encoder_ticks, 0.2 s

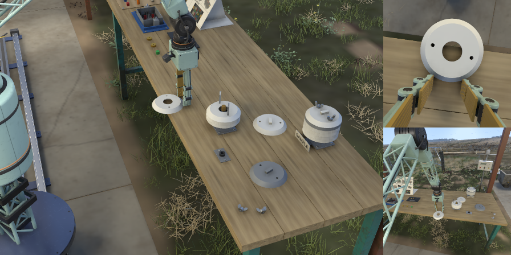R joints 41 50 107 0 23 -2, 599 -501 27, 1 -1 -100, 63 78 0, 60. Torso joints 169. Base. Camera -789 -1374 1201, 66 40 -63, 52 -85 1
2518,2619,3260,2044,2307,2022,60,169,0,0,2048

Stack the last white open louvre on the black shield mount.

2518,2619,3258,2046,2313,2020,60,169,0,0,2048
